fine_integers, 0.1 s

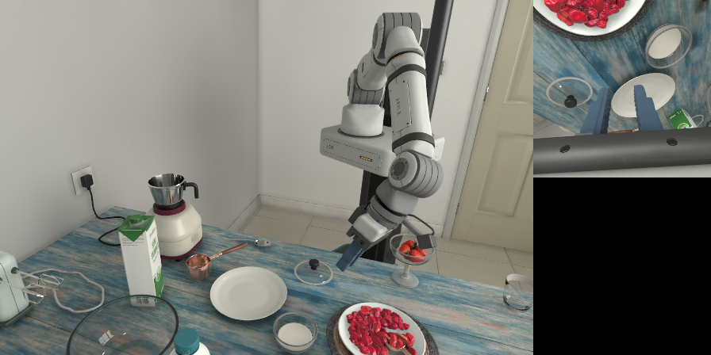R 593 393 152, 28 -34 -90, 95 21 21, 26. Camera 1085 751 586, -57 -72 -39, -79 62 1
59293,39340,15242,17315,20646,-1180,2578

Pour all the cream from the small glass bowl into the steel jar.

62285,39136,11300,16021,21389,-1199,2578
